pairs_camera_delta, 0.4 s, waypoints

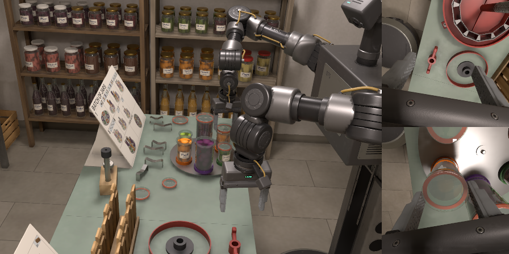R 138 -5 1746, -4 86 50, -97 8 -22, 67. L 128 196 1063, -4 87 50, -100 1 -9, 87. Base. Camera 993, 4 -87 -50

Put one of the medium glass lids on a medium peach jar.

R: position x=+0 y=+6 z=+4 rotation rx=+0.0 ry=-0.1 rz=+0.2 grip=-9 | L: position x=+1 y=+0 z=+0 | base forward=+0 left=+0 turn_left=+0.0
